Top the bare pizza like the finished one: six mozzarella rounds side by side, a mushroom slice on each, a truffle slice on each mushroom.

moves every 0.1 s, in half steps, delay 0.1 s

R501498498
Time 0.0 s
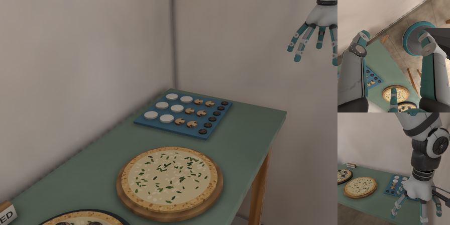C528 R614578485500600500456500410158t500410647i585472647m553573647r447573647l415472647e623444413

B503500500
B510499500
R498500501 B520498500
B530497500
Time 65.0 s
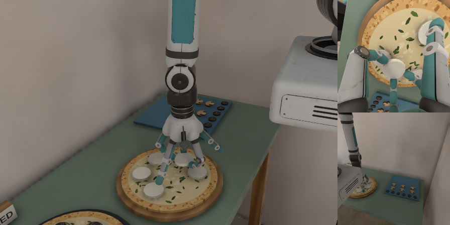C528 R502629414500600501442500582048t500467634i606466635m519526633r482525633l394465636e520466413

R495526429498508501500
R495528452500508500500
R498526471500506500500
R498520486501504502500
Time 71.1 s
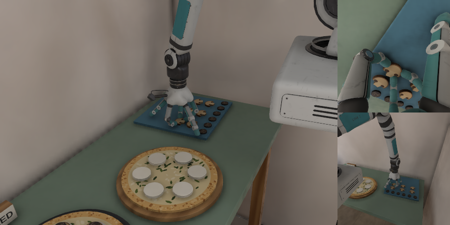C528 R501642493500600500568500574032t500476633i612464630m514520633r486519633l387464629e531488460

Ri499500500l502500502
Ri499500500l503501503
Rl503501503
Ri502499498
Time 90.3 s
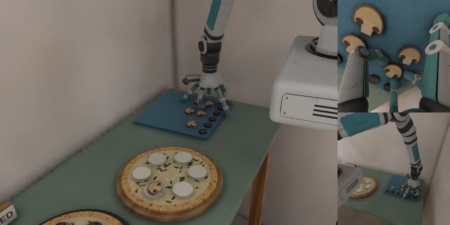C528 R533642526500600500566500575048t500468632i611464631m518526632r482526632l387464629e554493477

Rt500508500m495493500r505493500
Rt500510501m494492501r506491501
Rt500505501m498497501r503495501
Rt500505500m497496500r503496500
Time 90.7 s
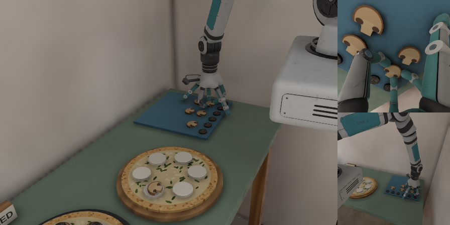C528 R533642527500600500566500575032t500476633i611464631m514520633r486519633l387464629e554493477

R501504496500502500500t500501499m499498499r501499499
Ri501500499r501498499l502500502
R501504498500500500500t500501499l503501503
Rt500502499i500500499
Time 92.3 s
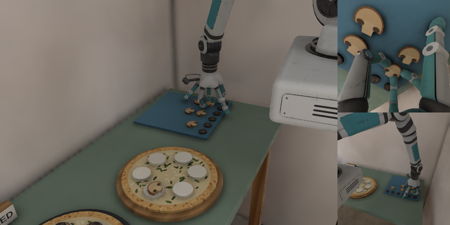C528 R533642526500600500566500575032t500476633i606466635m515520633r486519633l389464631e554492477

R502496499
R502496499
R499494498
hold
R501496498
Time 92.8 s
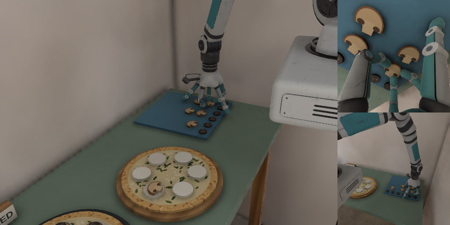C528 R533641526500600500566500575031t500477633i606466635m514519633r486518633l389464631e554492477

R502496499m499499499
R502494499
R501494498
R501494498
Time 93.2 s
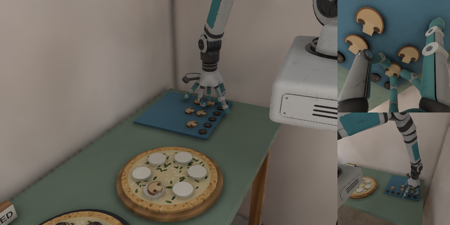C528 R533641526500600500566500575030t500477633i606466635m514519633r486518633l389464631e554492477

R499490498
R501486498
R501480498
R501476498
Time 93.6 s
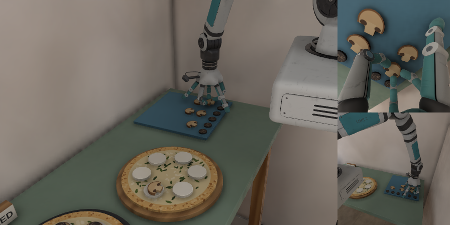C528 R533639526500600500566500575030t500477633i606466635m514519633r486518633l389464631e554490476

R501482498
hold
hold
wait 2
R501488496
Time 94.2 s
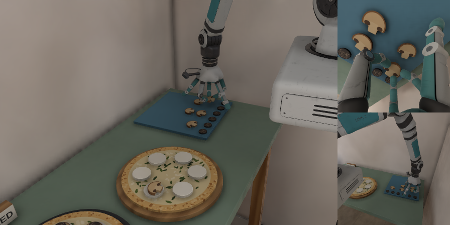C528 R533636526500600500566500575030t500477633i606466635m514519633r486518633l389464631e554488475

R500476492
R495466476
R493464458
R489466439
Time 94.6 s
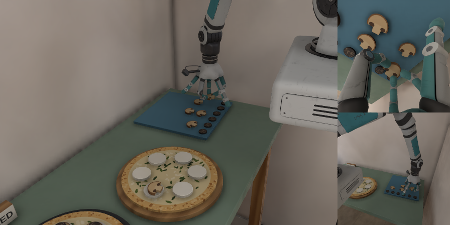C528 R532632524500600500566500575030t500477633i606466635m514519633r486518633l389464631e555484473

R486472421
R483480409
R483484401
R482488399
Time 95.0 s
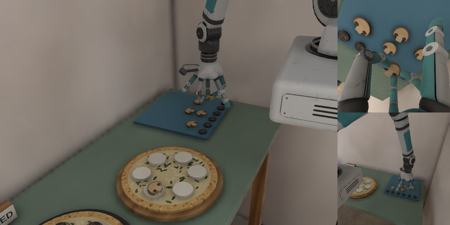C528 R529626508500600500566500575030t500477633i606466635m514519633r486518633l389464631e552474465

R482490399
R482494399
R482496399
R482496399
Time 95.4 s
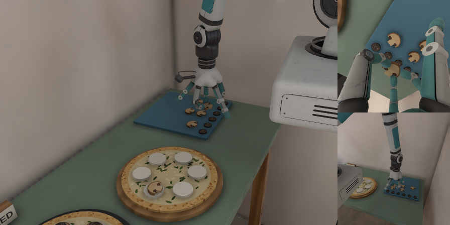C528 R525624486500600500566500575030t500477633i606466635m514519633r486518633l389464631e547467456

R483496401
R485500400
R483500401
R482502399
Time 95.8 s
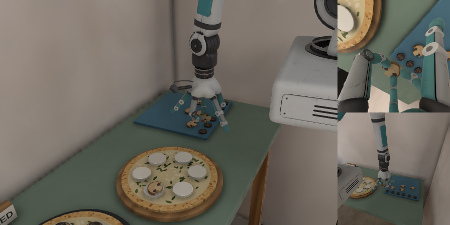C528 R520624462500600500566500575030t500477633i606466635m514519633r486518633l389464631e538462443

R482504399
R483506401
R483508403
R483512403500502500500
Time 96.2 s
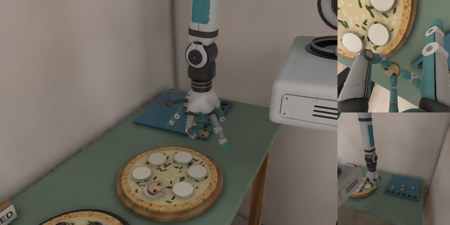C528 R517625442500600500566500575030t500477633i606466635m514519633r486518633l389464631e531462433

R484516405
R486522419
R486524435
R490524457
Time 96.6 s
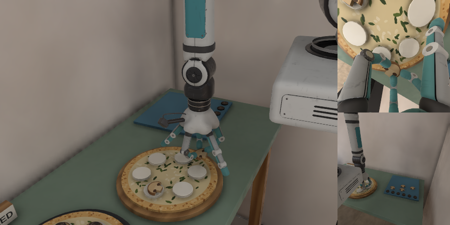C528 R513629422500600500567500574030t500477633i606466635m514519633r486518633l389464631e522465419

R494522477
R497518490
R499514498
R500508500
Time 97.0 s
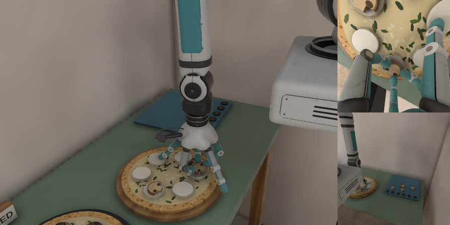C528 R511635415500600500567499574030t500477633i606466635m514519633r486518633l389464631e516471414

R502504501
R502502501
hold
hold
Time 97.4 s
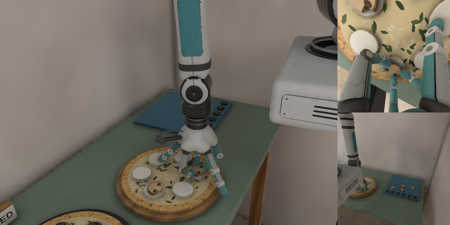C528 R511636415500600500567500574030t500477633i606466635m514519633r486518633l389464631e515472414

Rr501499499
R502496501t500499500i507498494m500501500r500501499
R502492501t500494500m503505500r497505500l499500499
R504486501t500492500m505507500r495507500l498500498
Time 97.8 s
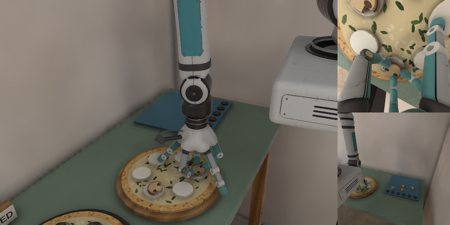C528 R511636415500600500567500574032t500476633i608465633m514519633r486519633l389464631e515472414

R504474507t500493500i503499497
R503462518500502500500r497504500l497499497
R507460542
R510462566500504500500
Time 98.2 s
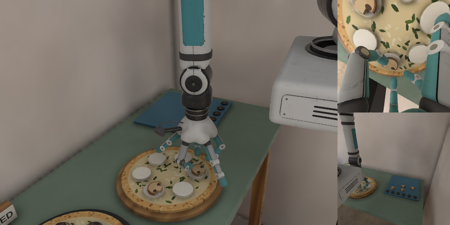C528 R512630418500600500568500574047t500468633i612464631m519526633r482525633l390464632e520467415

R513470590i502499498l497499497
R514478604500502500500l497499497
R516486610500504500500
R516490610
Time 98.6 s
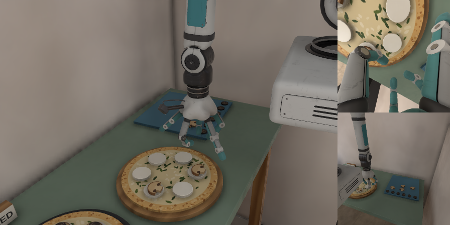C528 R514624438500600500569500572048t500468633i613464630m519526633r481526633l389464631e529461428

R514494610500502500500
R514496610500504500500
R516498610
R515500608502502499500
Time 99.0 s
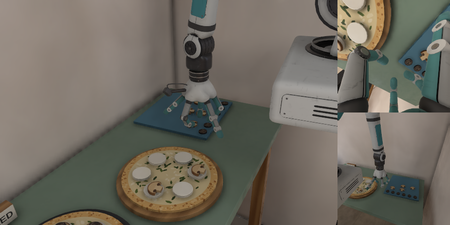C528 R517623462500600499571501570048t500468633i613463629m519526633r481526633l388464630e537462442

R515502608502504499500
R514504608
R514510608502504501500
R512514604
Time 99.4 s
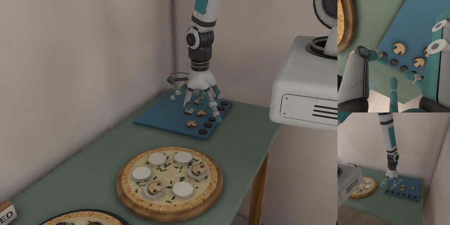C528 R520624486500600499573501569048t500468633i613463629m519526633r481526633l388464630e543467454

R513520590502502499500
R512526572502504499500
R507528546
R505526524
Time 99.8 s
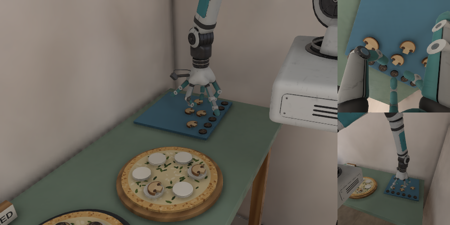C528 R522630504500600500574500567048t500468633i613463629m519526633r481526633l388464630e547475464

R502520508
R500510500
R499502498500502500500
hold
